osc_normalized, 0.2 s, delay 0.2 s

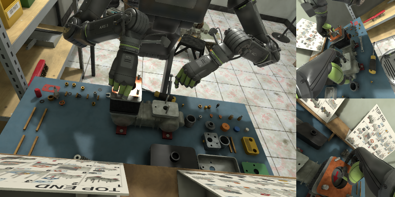R 469 -153 194, 4 -8 -100, 100 -3 4, 4, tips 17 33 106, 18 59 109, 6 44 66, -10 42 58, -22 41 53. L 370 73 182, 0 0 -100, -31 95 0, 39, tips 15 -10 124, 15 -84 125, 7 -43 74, -10 -40 66, -21 -39 60. Base. Camera 892 -154 662, -66 13 -74, -1 98 18

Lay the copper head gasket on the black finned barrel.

[-0.002, -0.003, -0.036, -0.162, 0.010, 0.001, 0.99, 0.000, 0.000, 0.000, 0.000, 0.000, 0.000, 0.000, 0.000, 0.000, 0.000, 0.000, 0.000, 0.000, 0.000, 0.000, 0.000, 0.000, 0.000, 0.000, 0.000, 0.000, 0.18, 0.000, 0.000, 0.000, 0.000, 0.000, 0.000, 0.000, 0.000, 0.000, 0.000, 0.000, 0.000, 0.000, 0.000, 0.000, 0.000, 0.000, 0.000]
